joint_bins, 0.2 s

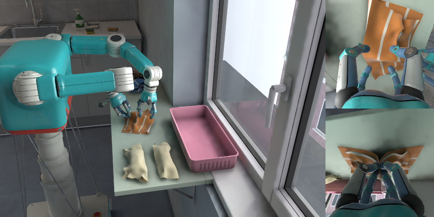R joints 94 13 -93 105 62 -84 78, 384 28 45, 43 -6 -90, 72 63 30, 5, tips 0 -9 124, 8 0 123, 0 10 125, -9 0 125. L joints 93 17 -91 63 -73 80 -81, 476 12 53, -18 2 -98, -78 -61 13, 62, tips 0 37 123, 37 0 123, 0 -38 123, -37 0 123. Torso joints 382. Base. Camera 335 -1285 768, 15 87 -47, 98 -18 -1

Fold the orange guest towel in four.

129 128 129 128 129 127 128 0 128 128 128 128 128 128 128 128 128 128 128 128 128 129 128 130 128 128 129 123 128 128 128 128 128 128 128 128 128 128 128 128 128 128 128 128
